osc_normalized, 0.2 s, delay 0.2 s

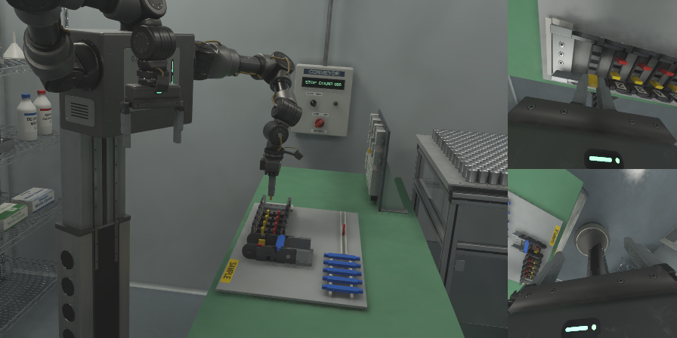R 389 -260 408, 1 0 -100, -33 -94 0, 110. L 254 463 99, 0 0 -100, 46 -89 0, 17. Base. Camera 1267 -1162 687, -54 80 -26, 82 57 6

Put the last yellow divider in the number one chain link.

[0.000, 0.000, 0.000, 0.000, 0.000, 0.000, -1.00, 0.001, -0.001, -0.071, 0.000, 0.000, 0.000, 1.00, 0.000, 0.000, 0.000]
